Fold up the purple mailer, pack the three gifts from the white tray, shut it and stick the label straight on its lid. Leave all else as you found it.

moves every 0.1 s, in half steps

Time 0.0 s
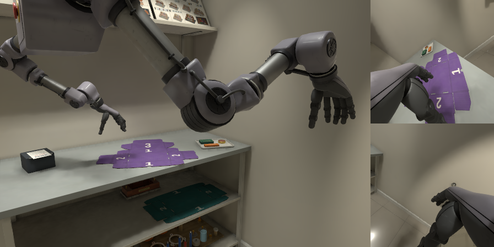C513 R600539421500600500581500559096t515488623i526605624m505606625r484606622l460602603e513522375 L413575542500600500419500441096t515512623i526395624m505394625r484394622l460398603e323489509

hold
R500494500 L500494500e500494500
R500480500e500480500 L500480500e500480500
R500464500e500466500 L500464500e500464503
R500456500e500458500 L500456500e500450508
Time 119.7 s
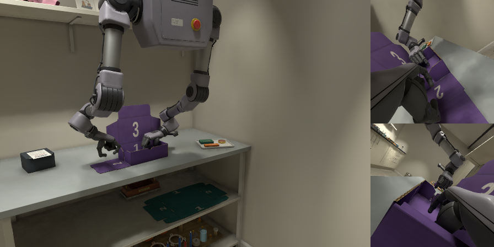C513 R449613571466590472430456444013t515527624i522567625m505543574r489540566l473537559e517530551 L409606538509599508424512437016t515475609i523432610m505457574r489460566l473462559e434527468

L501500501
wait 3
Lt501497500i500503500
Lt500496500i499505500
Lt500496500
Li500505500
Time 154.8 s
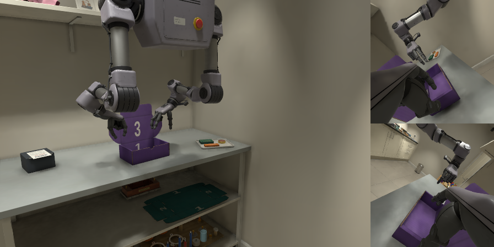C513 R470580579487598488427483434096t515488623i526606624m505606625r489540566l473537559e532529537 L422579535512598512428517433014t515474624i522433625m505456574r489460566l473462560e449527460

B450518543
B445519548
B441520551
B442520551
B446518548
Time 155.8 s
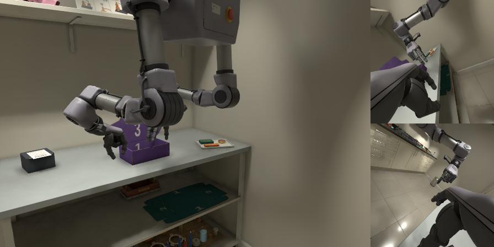C513 R472580525491598485448483416096t515488623i526606624m505606625r489540566l473537559e543529501 L438580470509599515449517416014t515474624i522433625m505456574r489460566l473462560e486527404

hold
hold
hold
hold
hold
hold
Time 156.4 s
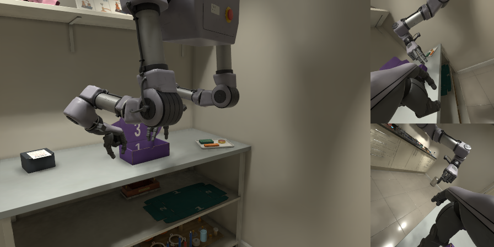C513 R471580527491598485448483416096t515488623i526606624m505606625r489540566l473537559e543529502 L437579471509599515449517416014t515474624i522433625m505456574r489460566l473462560e486527404

R524506538500524497500t500508501i499494501m500496500
R544508577499548496500t500512501i499491501m500493500
R558508594499558496500t500513501i499489501m500490500
R554510590499558496500i499490500m500490500
R553510588499558496500t500506500i500495500m500490500
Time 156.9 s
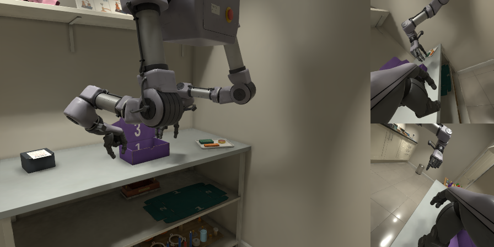C513 R482582544490599488420485443077t515502624i525593626m505595625r489540566l473537559e567525518 L437579471509598515449517416014t515474624i522433625m505456574r489460566l473462560e486527404

R553510591501558496500t500505500i500496500m500495500
R555510594501560496500i500496500m500495500
R554510593500560494500t500506500i500498500m500498500
R554510593500560494500t500516499i500493500m500493499r500500498l500500498
R553510591501558496500t500501500i500500499m500499500r500500501l500500501
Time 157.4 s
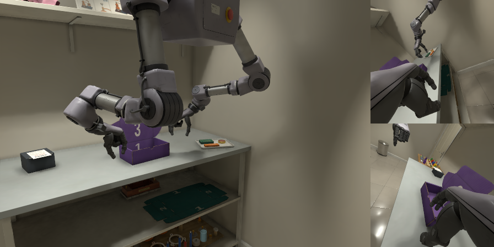C513 R496585569490599493401490493059t515512624i524587626m505587625r489540565l473537559e587511533 L438579471509598515449517416014t515474624i522433625m505456574r489460566l473462560e486527404

R554510593501558496500t500495500i500500499r500500501l500500501
R553510591501558496500i500502500
R553510591501558496500
R553510591500558494500
R553512591500560494500
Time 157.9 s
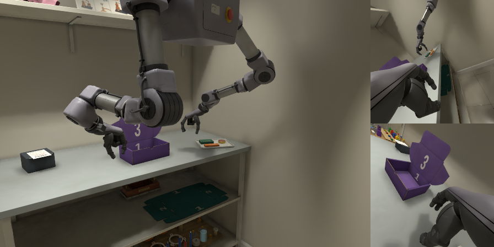C513 R511588594492600497411494545064t515507624i524587625m505587625r489540566l473537560e593504540 L438579471509598515449517416014t515474624i522433625m505456574r489460566l473462560e486527404

R553512591500560494500
R551510590501558493500
R551510593503558494500
R551510593503558494500
R553510594501560493500
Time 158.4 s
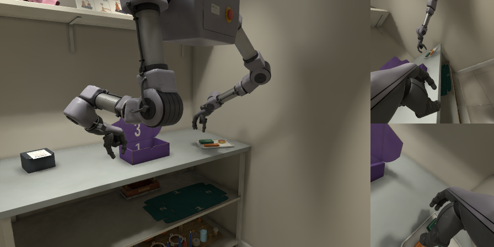C513 R525590618496600499447499584064t515507624i524587625m505587625r489540566l473537560e589506544 L437579471509599515449517416014t515474624i522433625m505456574r489460566l473462560e486527404

R553510594500560494500
R550510588500556494500
R530506554501534496500
hold
hold
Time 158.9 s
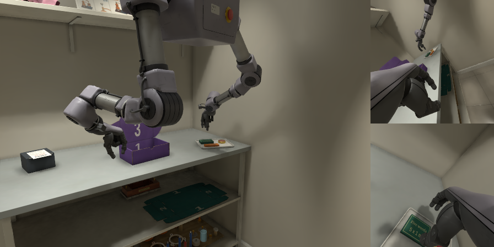C513 R535592635499600500481500598064t515507624i524587625m505587625r489540566l473537560e581509550 L437579471509599515449517416014t515474624i522433625m505456574r489460566l473462560e486527404

hold
hold
hold
R501500501
hold
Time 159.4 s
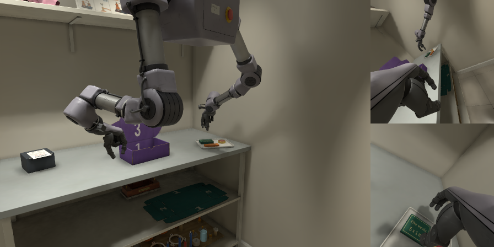C513 R535592635500600500481500598064t515507624i524587625m505587625r489540566l473537560e581509550 L437579471509599515449517416014t515474624i522433625m505456574r489460566l473462560e486527404

hold
hold
R506536500t500499500i500501500
R511574500500498500500
R509588497
R504576499500498500500
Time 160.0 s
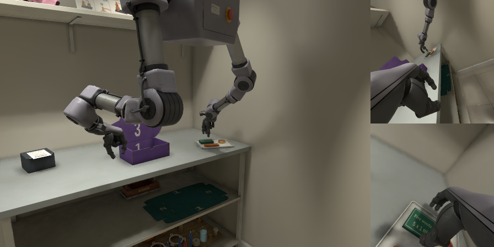C513 R536605635500600500480500598066t515507624i524587625m505587625r489540566l473537560e572515548 L437579471509599515449517416014t515474624i522433625m505456574r489460566l473462560e486527404

R500556500
R500540500
R501522499
hold
hold
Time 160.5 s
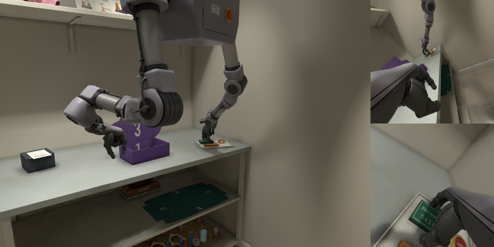C513 R537614635500600500480500598065t515506624i524587625m505587625r489540566l473537560e563519548 L438579471509599515449517416014t515474624i522433625m505456574r489460566l473462560e486527404

hold
Rt500503500i500498500m500498500
Rt500506500i500495500m500495500
hold
Rt500505500i500495500m500495500
Rt500504500i500495500m500495500
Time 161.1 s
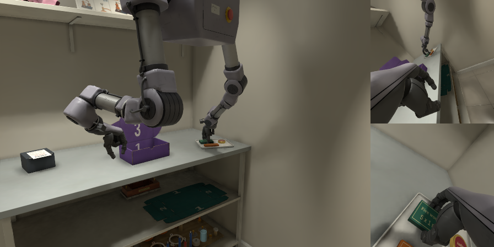C513 R537614635500600500480500598054t515512624i524582625m505581625r489540566l473537560e563519548 L437579471509599515449517416014t515474624i522433625m505456574r489460566l473462560e486527404

Rt500499500i500495500m500495500
Rt500502500i500499500m500499500
Rt500508500i500499500m500499500r500500498l500500499
Rt501514499i500497500m500498499r500500497l500500497
Ri500496500m500496499r500500497
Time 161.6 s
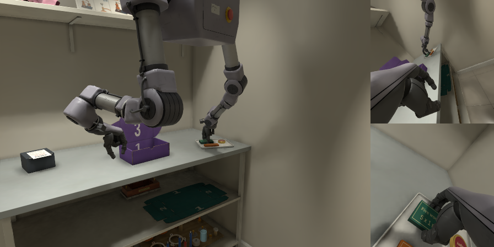C513 R537614635500600500480500598052t515514624i524581626m505581625r489540564l473538558e563519548 L437579471509599515449517416014t515474624i522433625m505456574r489460566l473462560e486527404

Rt501512499i499493500m500493499r500500497l500500497
Ri499492499r500500497l500500498
Rr500500497l500500498
Ri500494499r500500497l500500498
hold
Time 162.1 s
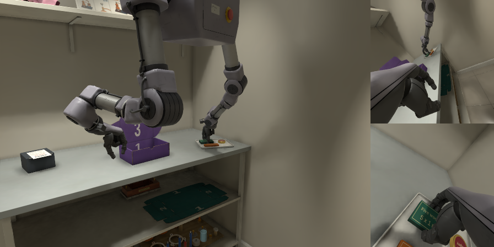C513 R537614635500600500480500598051t515514625i523580625m505580625r489540559l473538554e563519548 L437579471509599515449517416014t515474624i522433625m505456574r489460566l473462560e486527404

R500498500r500501497l500501498
R500488500
R501470501
R501440501r500501499l500501499
R499416499500498500500
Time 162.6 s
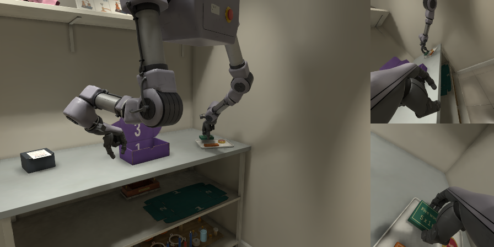C513 R537605635500600500480500598051t515514625i523580625m505580625r488542557l473539552e570516548 L437579471509598515449517416014t515474624i522433625m505456574r489460566l473462560e486527404

R485408490500490500500
R466412477500480500500r500501499l500501499
R440442458500464500500
R417472441500450500500
R407492434499444501500
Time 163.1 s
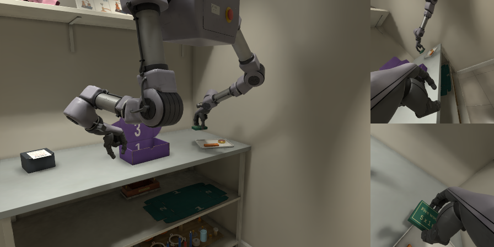C513 R522589625500600501451500587051t515514625i523580625m505580625r488543555l472540551e584508547 L437580471509599515449517416014t515474624i522433625m505456574r489460566l473462560e486527404

R405498434499442501500
R406500435500442500500
R406502435500440500500
R405502434499440501500
R405502434499442501500
